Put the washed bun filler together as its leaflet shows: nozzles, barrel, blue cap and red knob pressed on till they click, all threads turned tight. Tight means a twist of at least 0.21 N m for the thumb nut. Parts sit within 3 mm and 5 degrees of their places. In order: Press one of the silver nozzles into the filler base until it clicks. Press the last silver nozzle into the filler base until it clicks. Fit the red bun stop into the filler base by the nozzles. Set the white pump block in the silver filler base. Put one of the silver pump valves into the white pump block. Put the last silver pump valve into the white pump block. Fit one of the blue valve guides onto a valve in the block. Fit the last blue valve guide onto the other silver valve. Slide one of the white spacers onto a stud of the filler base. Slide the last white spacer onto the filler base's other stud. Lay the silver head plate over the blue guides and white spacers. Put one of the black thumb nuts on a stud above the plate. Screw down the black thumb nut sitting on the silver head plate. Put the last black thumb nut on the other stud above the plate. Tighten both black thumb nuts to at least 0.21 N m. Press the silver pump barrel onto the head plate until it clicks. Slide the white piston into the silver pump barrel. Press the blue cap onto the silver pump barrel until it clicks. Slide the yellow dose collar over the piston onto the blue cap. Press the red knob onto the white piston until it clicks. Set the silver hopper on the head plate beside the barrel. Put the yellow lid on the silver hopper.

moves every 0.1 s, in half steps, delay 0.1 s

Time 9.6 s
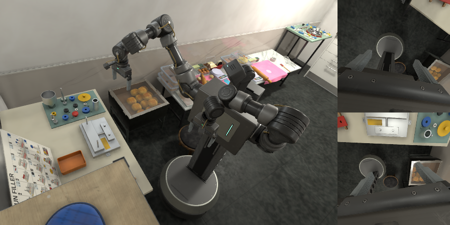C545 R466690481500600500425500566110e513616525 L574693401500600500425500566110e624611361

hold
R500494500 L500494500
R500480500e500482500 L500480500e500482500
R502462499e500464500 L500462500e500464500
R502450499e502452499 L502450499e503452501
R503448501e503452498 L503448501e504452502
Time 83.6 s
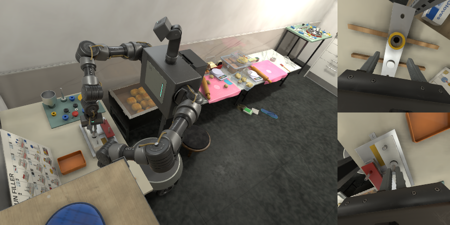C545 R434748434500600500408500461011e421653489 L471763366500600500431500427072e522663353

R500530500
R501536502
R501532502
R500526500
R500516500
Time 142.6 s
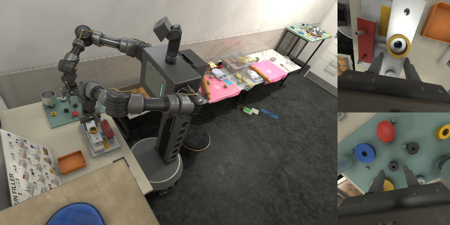C545 R383766507500600500405500468049e397665557 L429747442501600499416500445051e473656408

L503514501
L503516501499500498500
L502516499
L500516500
L500514500
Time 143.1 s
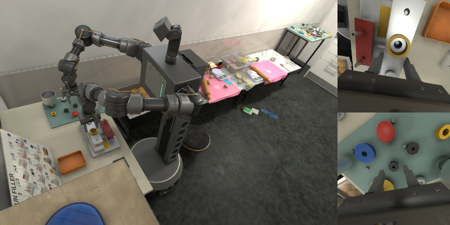C545 R383766507500600500405500468049e397665557 L429752442502600498416500446051e473659409

L500512500
L500512500
L500508500
L500506500
hold
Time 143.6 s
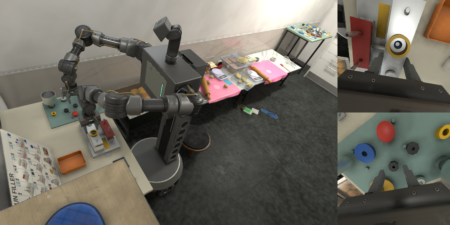C545 R383766507500600500405500468049e397665557 L429755442502600498416500446051e472661409

hold
hold
R502504499500502500500
R502510499
R500520500
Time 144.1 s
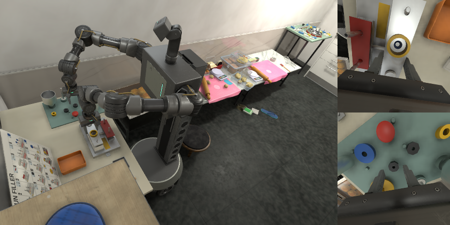C545 R383767507500600500405500469049e397666557 L429755442502600498416500446051e472661409

R500526500
R500530500
R500528500
R501522502
R502514499
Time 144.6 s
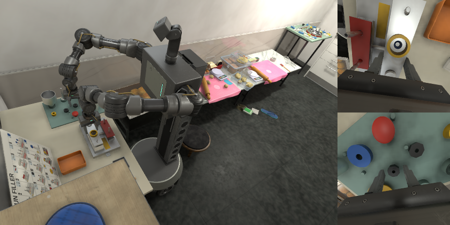C545 R383773507500600500405500469049e397671556 L429755442502600498416500446051e472661409

hold
hold
hold
R500500500500500500460
R500500500500500500460
R500500500500500500460
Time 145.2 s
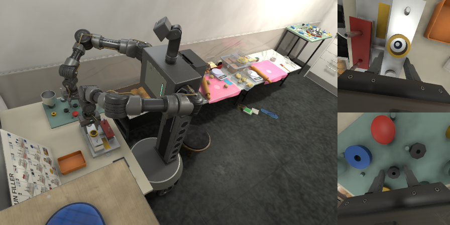C545 R383774507500600500405500469039e397671556 L429755442502600498416500446051e472661409

R500500500500500500462
hold
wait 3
L500500500500500500521
hold
hold
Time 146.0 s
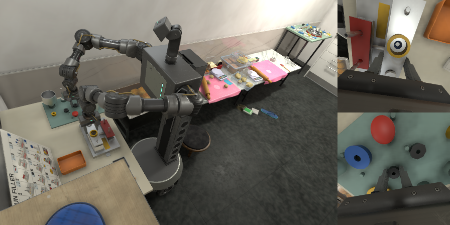C545 R383774507500600500405500469029e397671556 L429755442502600498416500446072e472661409

hold
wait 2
R501496502 L503496501
R501488502 L503488501
R500474500 L502476496501498502500
R502458499 L508464490501494502500
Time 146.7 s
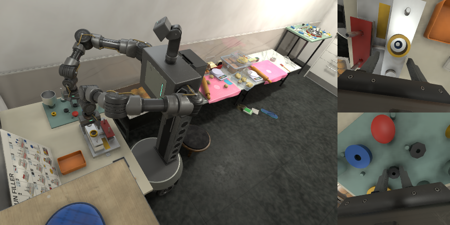C545 R383772507500600500405500469029e397670557 L429753442501600498416500445072e473659408

R502438496 L517456478500488500496
R502422496e504450511 L526452466500482500500
R507420489e505446501 L535456454500474500492e531458449
R518426475e504452491 L543464442500466500500e538452443
R530438457e503462473 L549472434500460500496e545462434
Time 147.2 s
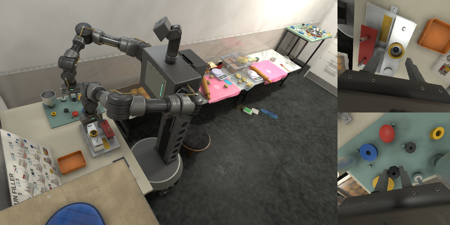C545 R384756505500600500405500469029e398659558 L435743434501600498426500433064e479650397

R542454441500498500500e501472455 L552476430502460499500
R551470426e501480439 L553478429502460499497
R559480414500496500500e502486425 L553476429500458500500
R561486411e506490415 L553476432500458500496e557478439
R563486410 L551476433500460500500e560476444
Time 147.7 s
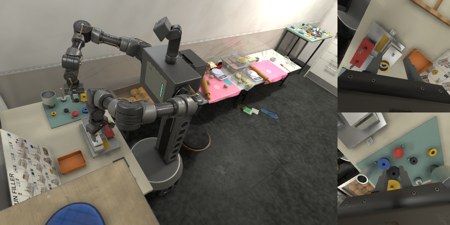C545 R398746486500600500406500467029e399653542 L449736415501600499458500409053e493645379

R564486409499498498500 L552476430500460500496e564480443
R564486409499496498500 L552476430500460500500e566474450
R563486407e527482405 L552478430500460500496e566466459
R563486407500498500500e538472399 L553476432500458500500
R564486409500498500500e541480404 L552480434500460500496
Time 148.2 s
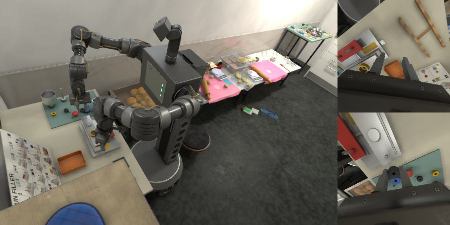C545 R414743462500600500406500465029e405649517 L463730397500600500493500400045e510638366

R564486409e542490410 L548484437500462500500
R564488409500496500500 L540492446500468500500
R562486408 L529498459500476500500
R563486410 L519504473500484500500
R560490413498498501500 L511508487
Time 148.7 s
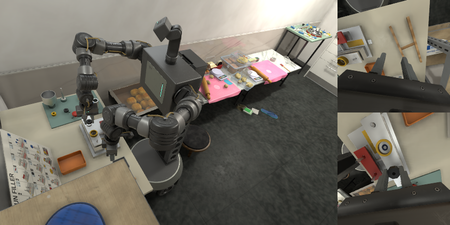C545 R430739439500600501407500463029e418648494 L472728385500600500519500402041e524639359

R555498421 L504508495499496498500
R545508431497498499500
R535516449499498498500e543512451 L498500501500500500500
R524520465
R514520480
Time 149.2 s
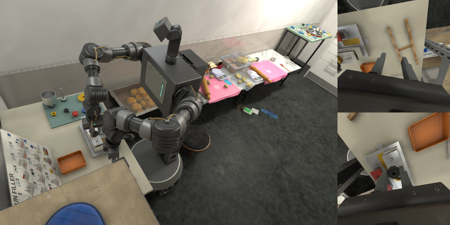C545 R441741423500600500408501461029e430651479 L472729384500600500520500402041e524639358

R507518491
R500514500
hold
hold
hold
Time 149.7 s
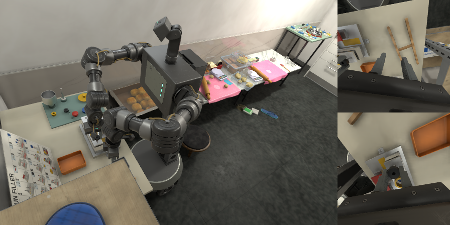C545 R442744422500600500408500461029e431653478 L472729384500600500520500402041e524639358

hold
R500502500
R500506500 L500500500
R500514500
R500518500
R502522499
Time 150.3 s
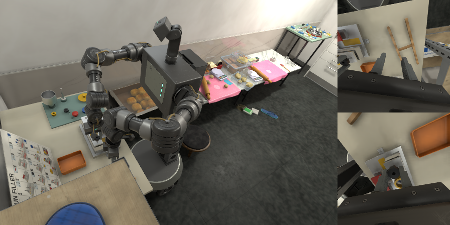C545 R442746422500600500408500461029e431655478 L472729384500600500520500402041e524639358

R502520499
R500514500
R500508500
hold
hold
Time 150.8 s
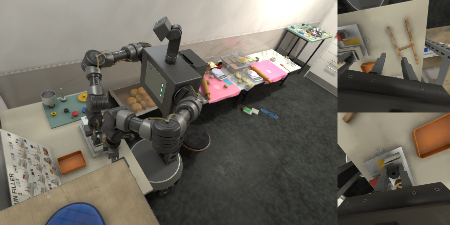C545 R442750422500600500408500461029e431657477 L473729384500600500520500402041e524639358

R501504497500500500521
hold
hold
hold
hold
R499498503
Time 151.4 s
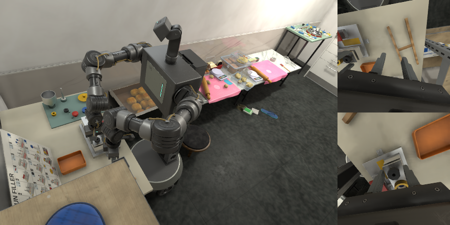C545 R442750421500600500408500461050e431658477 L472730384500600500520500402041e524639358

R499496503 L501496502
R500492500 L501492502
R500486500 L498488504500496500500
R499476503 L493486509500490500500
R493468509500496500500 L489486513500482500500
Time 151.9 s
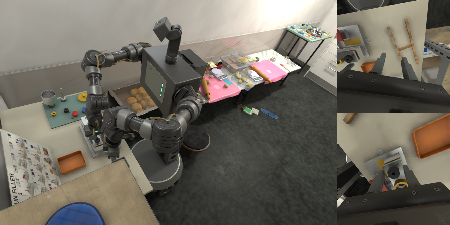C545 R442748422500600500408500461050e431656478 L472727385500600500523500403041e524638359

R483466519500492500500 L483488519500474500500
R470472532500486500500 L481494523500468500500
R455480545500478500500 L477502528500464500500
R440492559500472500500e455474557 L476508530500462500500
R429502572500468500500 L476510530500460500500e468490524
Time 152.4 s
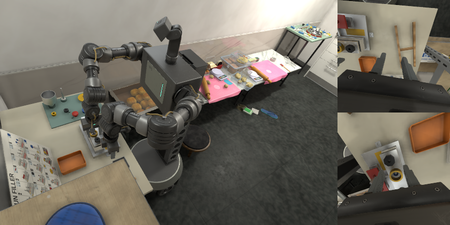C545 R435741429500600500413500450050e423649487 L468726390500600500546500411041e517638362

R426506579500466500500 L476510530500460500500e468484528
R423508582500464500500 L476508530500462500500e469492526
R421508582500462500500 L479510531500462500500
R421508579500462500500 L478510529500460500500
R421508579500462500500 L476510530500460500500
